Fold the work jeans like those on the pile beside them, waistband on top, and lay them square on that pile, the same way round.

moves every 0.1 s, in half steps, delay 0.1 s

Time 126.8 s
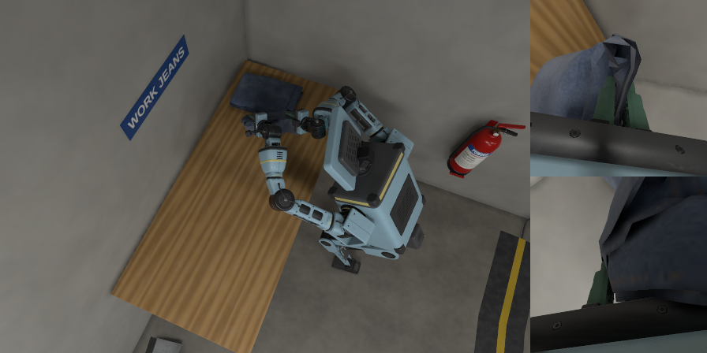C565 R527864512440544567499584445012e601862532 L482862508455550574501417556010e519862391

B559477454
B555479457
B551482461
B545484465
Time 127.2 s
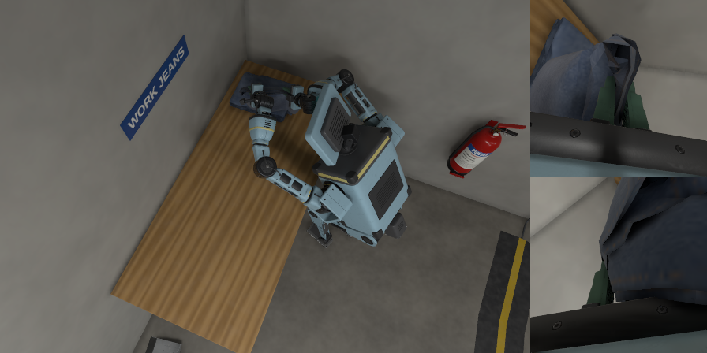C565 R525864549450544575492584446012e601862559 L480862552466550579509417556010e500862431

B539486470
B532489476
B524492482
B516494488
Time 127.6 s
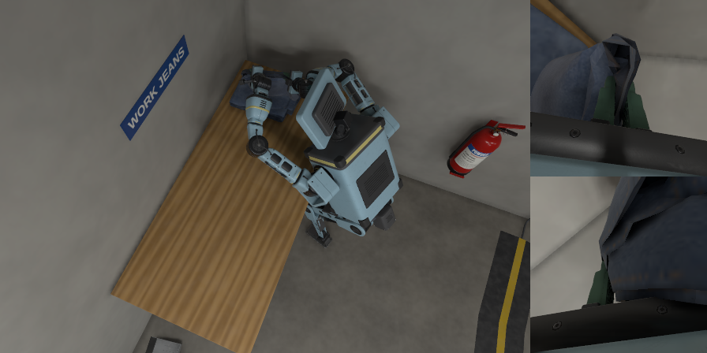C565 R526864572457544579487584447012e603862577 L482862579473550582513418555010e491862459

B508497494
hold
hold
hold
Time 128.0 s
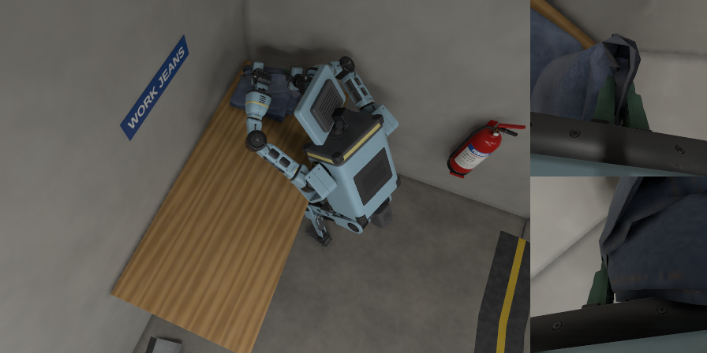C565 R527864576458544580487584447012e604862582 L482862583474550583514417555010e489862466

hold
L499500502
hold
hold
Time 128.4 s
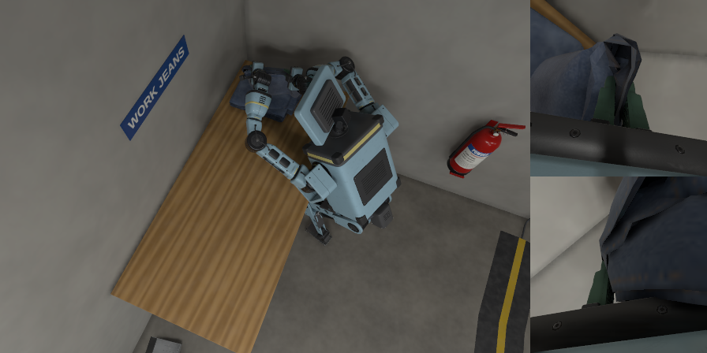C565 R527864576458544579487584447012e604862582 L482862583474550583514417555010e489862466

R501498498500500500500
hold
hold
R501498498
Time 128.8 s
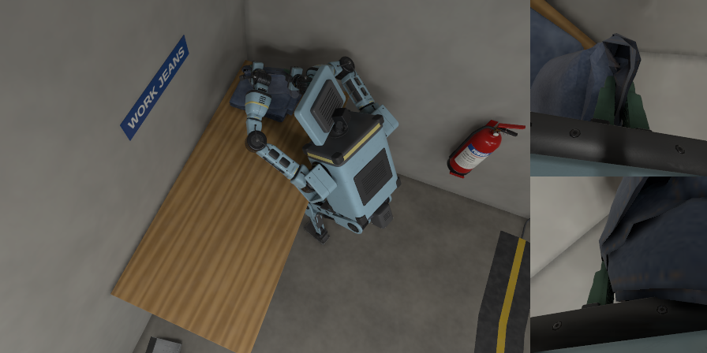C565 R527864576458544579487583447012e604862582 L482862583474550583514417555010e489862466

L501498498
hold
hold
hold
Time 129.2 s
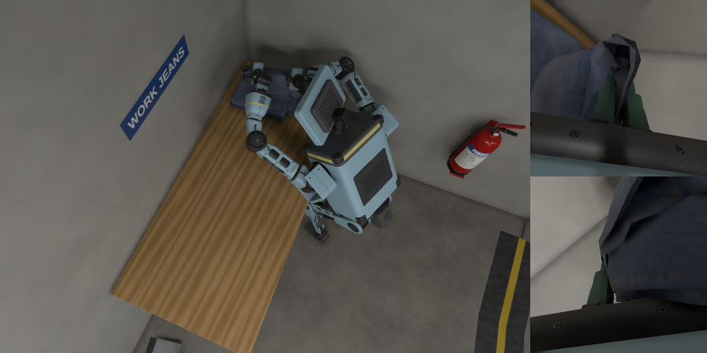C565 R527864576458544579487584447012e604863582 L482862583474550583514417555010e489862466

hold
hold
hold
hold
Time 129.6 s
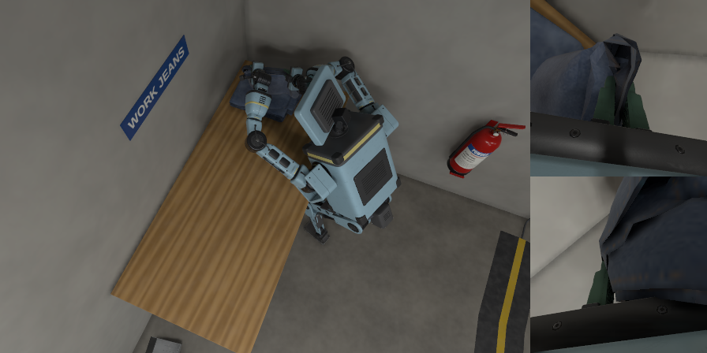C565 R527864576458544579487584447012e604863582 L482862583474550583514417555010e489862466

hold
hold
hold
hold
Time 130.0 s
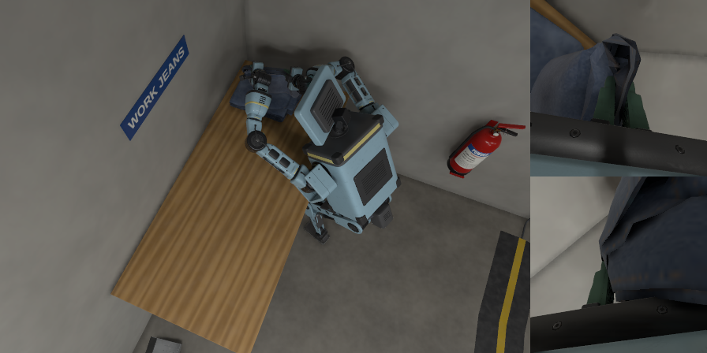C565 R527864576458544579487584447012e604863582 L482862583474550583514417555010e489862466

hold
hold
hold
hold
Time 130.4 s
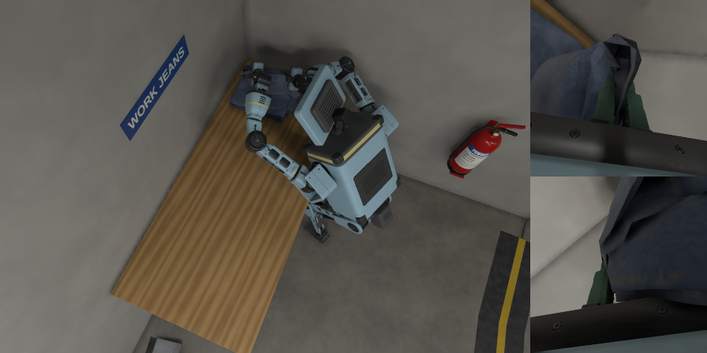C565 R527864576458544579487584447012e604863582 L482862583474550583514417555010e489862466

hold
hold
hold
hold
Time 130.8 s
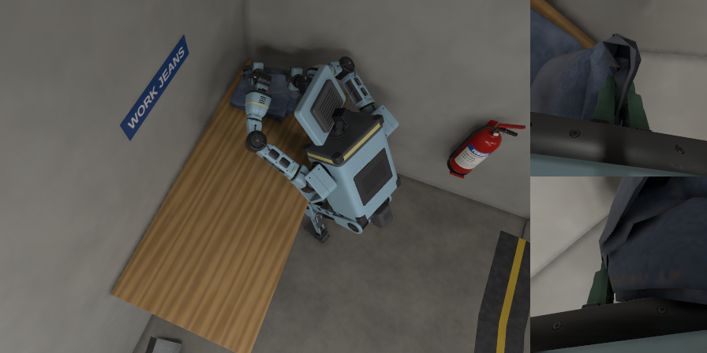C565 R527864576458544579487584447012e604863582 L482862583474550583514417555010e489862466

hold
hold
hold
hold
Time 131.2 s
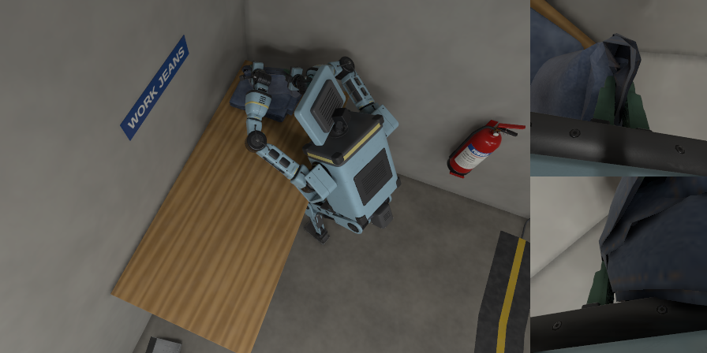C565 R527864576458544579487584447012e604863582 L482862583474550583514417555010e489862466

hold
hold
R497496510503502500500 L496500512503502500500
R492496521507504497500e507486497 L492500524506504499500
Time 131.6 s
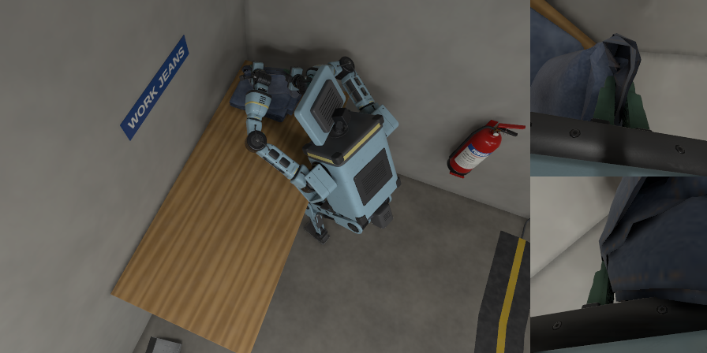C565 R527864576458544579487584447012e604863582 L482862583474550583514417554010e489862466

R489498529508504499500e511476495 L491500533507504497500
R489498529510504500500e508486499 L491498536510504497500
R489498532511506498500e501494498 L492498539511504498500
R489500536511506495500 L491504540511506498500
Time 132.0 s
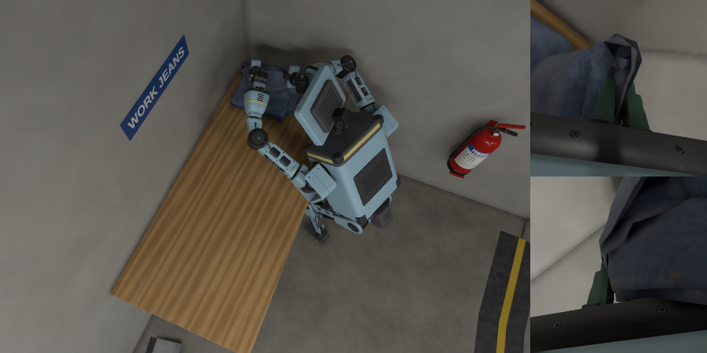C565 R524864582461540583486587452012e606860581 L480862590478546586514414550010e491864471

R489500536512506497500 L490504542511506498500
R490502537512506497500 L493504544511506495500
R491502536512506497500 L494504545512506497500
R493502534512504497500 L494506543512506497500
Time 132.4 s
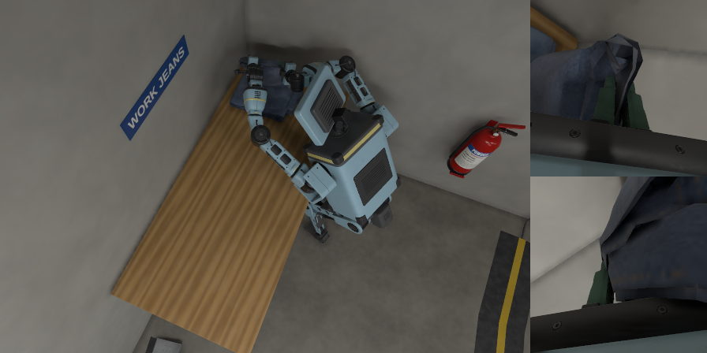C565 R521865590466534588487591460012e605860581 L478863600483540590514411542010e495868478

R494506533514504495500 L495508541514504495500
R497508532515504496500 L496510539515502496500
R496510529515502496500 L497514538515502496500
R497510528512502497500 L498514533512504497500
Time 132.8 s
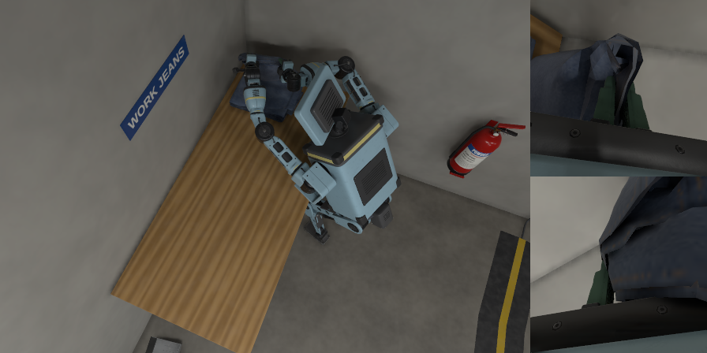C565 R520867597470527591489594469012e605862582 L476866609486532594512407533010e500873486

R499510522510502497500 L499512529511504495500
R500508517510502497500 L500510524510502497500
R500504510 L501506513
L500500503503500500500
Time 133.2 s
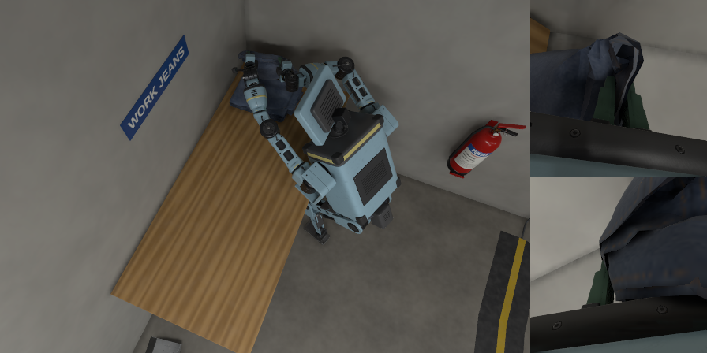C565 R519870602472522593490596475012e605863583 L476869615489526596510404527010e507877492

L498498499
hold
hold
hold
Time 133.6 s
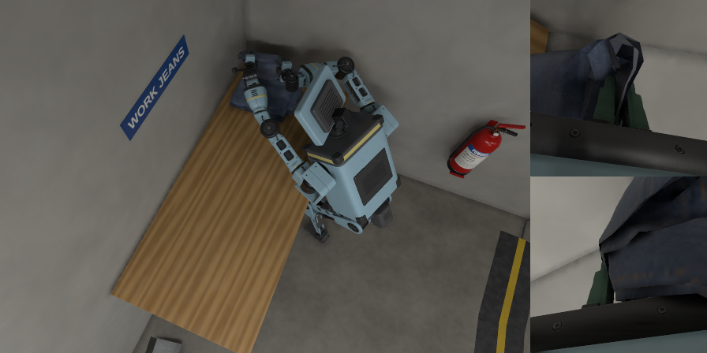C565 R519870602471522593490596475012e605864583 L476869615489525596510404526010e507877493

hold
L502496497
hold
hold
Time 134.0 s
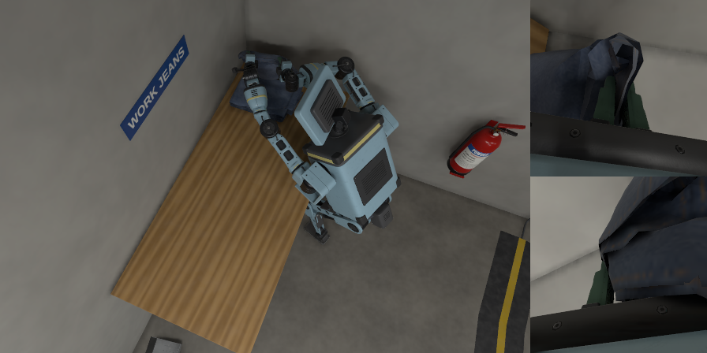C565 R519870602472522593490596475012e605864583 L476868615489525596510404527010e507877492

L501498498
hold
hold
hold
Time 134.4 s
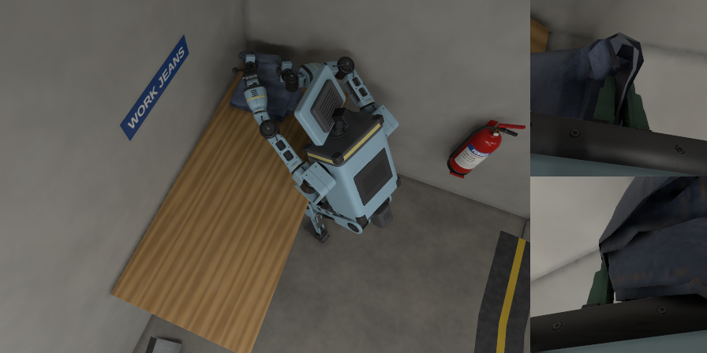C565 R519870602471522593490596475012e605864583 L476868615489525596510404527010e506877492

hold
hold
hold
hold
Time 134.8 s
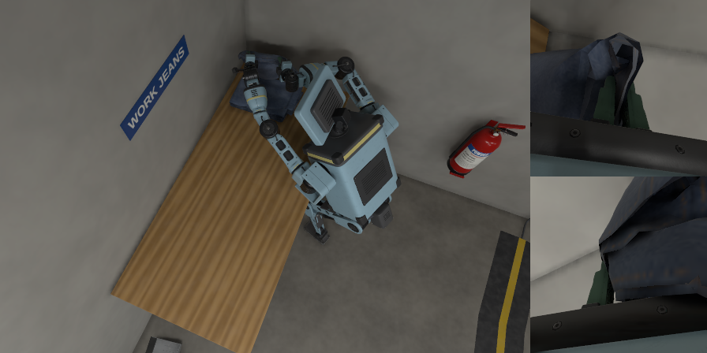C565 R519870602471522593490596475012e605864583 L476868615489525596510404527010e506877492

hold
hold
hold
hold
hold
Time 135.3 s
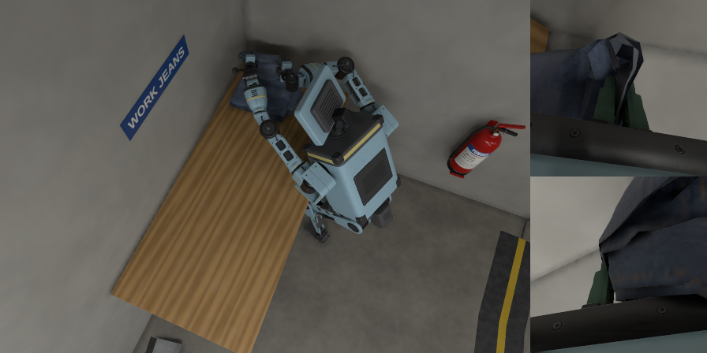C565 R519870602471522593490596475012e605864583 L476868615489525596510404527010e506877492

hold
hold
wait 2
R504496505504500498500 L502498504506500499500
R506496509508500496500 L505498511507500497500
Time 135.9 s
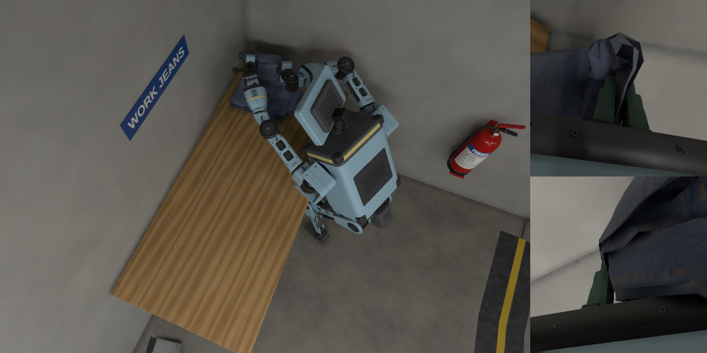C565 R519870602471522593490596475012e605864583 L476868615489525596510404526010e506877492

R507496510511500495500 L505498514508500496500
R507496510510500497500 L506496512510500497500
R506496509510502497500e507492500 L505498511511500495500
R504496508512502497500 L503498510511500495500
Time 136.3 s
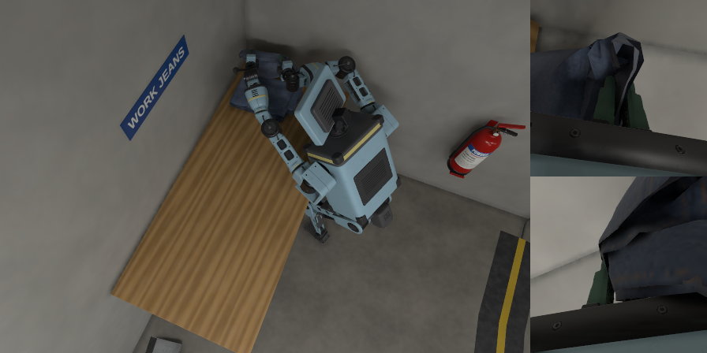C565 R520869605472517594493598480012e606864584 L477868617490520597508402521010e509878494

R504496505514500495500 L503500507512500497500
R505498506512500494500 L503502507512500497500
R504498505514500495500 L502504504514500495500
R503498502514500495500 L503502502512500494500
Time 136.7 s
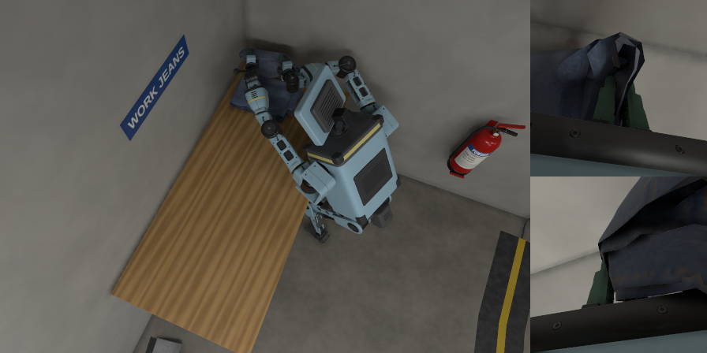C565 R521869607473511596496599488012e607863584 L478869619491512599505401513010e509881495

R501500498511500495500 L500508500510500497500
R500506497 L500512497
R497522493 L497524493
R495534489499500502500 L495536489497500500500
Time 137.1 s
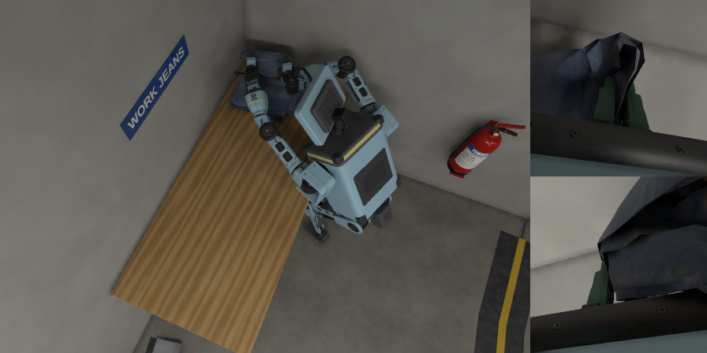C565 R521871607473506596498600493012e607863584 L478871619490508599503400508010e507885494

R493540485496500502500 L493542485494500501500e469514478
R494538481496500502500 L494538481493500503500
R492532477495500504500 L492530477492500504500
R490528476491500506500e483508493 L490524473489500505500
